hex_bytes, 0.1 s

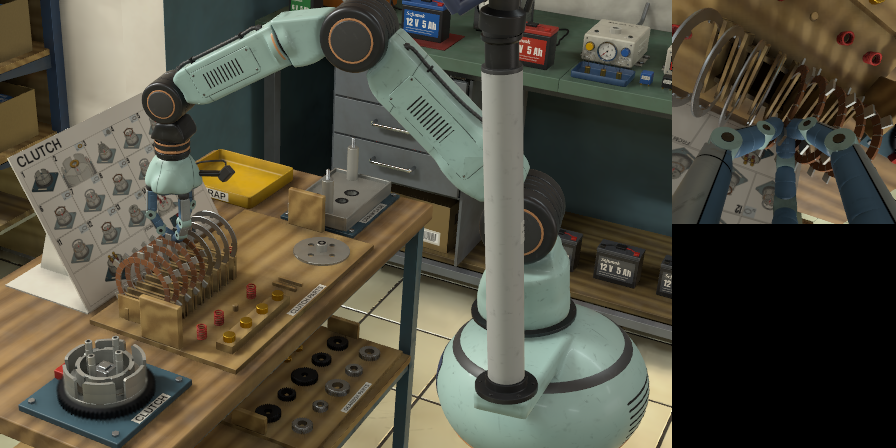R -251 907 1719, 0 100 0, -47 0 -88, 1, tips 0 -9 147, 6 5 146, -6 5 146. Base. Camera 1049, 1 46 89, 100 -3 0

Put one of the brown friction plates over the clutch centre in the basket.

80780275C800800800FFF800800800800800800800800800800800800
